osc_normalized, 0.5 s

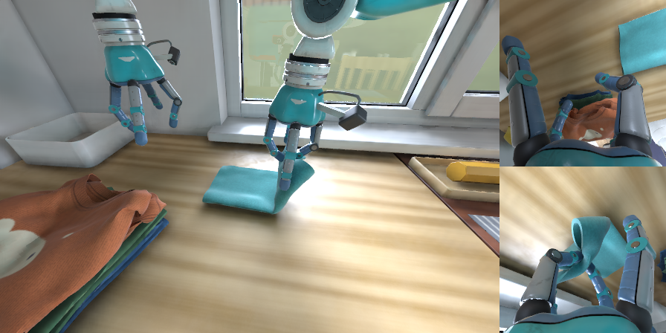R 445 -67 90, 1 7 -100, 20 98 7, 4, tips 0 -9 120, 75 0 122, 0 8 119, -76 0 122. L 495 186 136, 0 -3 -100, 27 -96 3, 52, tips 0 33 124, 93 0 111, 0 -33 123, -95 0 110. Base. Head 0 35. Camera 165 0 267, 82 0 -58, 0 -100 0

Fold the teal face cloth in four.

[0.025, 0.111, 0.029, -0.078, 0.013, -0.001, 1.00, 0.000, 0.000, 0.000, 0.000, 0.000, 0.000, 0.000, 0.000, 0.000, 0.000, 0.000, 0.000, -0.003, 0.044, -0.007, -0.046, -0.003, -0.355, 0.13, 0.000, 0.006, 0.000, 0.000, 0.000, 0.000, 0.000, -0.006, 0.000, 0.000, 0.000, 0.000, 0.000, 0.000, 0.000, 0.000, 0.000]
